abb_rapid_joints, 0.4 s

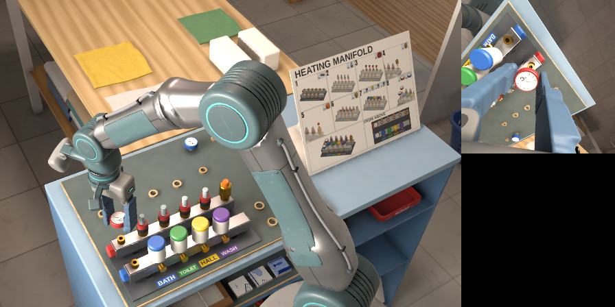R joints -29 27 106 0 48 85, 487 254 132, 0 -1 -100, 83 56 -1, 38. Torso joints 214. Base. Camera -330 502 1172, 59 -40 -70, -52 -85 5
MoveAbsJ [-29.1,26.7,105.6,-0.3,47.9,85.2], vmax, fine, tool0;
g_MoveTo 38.0;
Set_torso [213.6];
Set_base [0.0,0.0,0.0];

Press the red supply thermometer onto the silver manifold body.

MoveAbsJ [-29.4,30.0,107.1,-0.1,43.1,85.4], vmax, fine, tool0;
g_MoveTo 31.6;
Set_base [0.2,0.2,0.0];
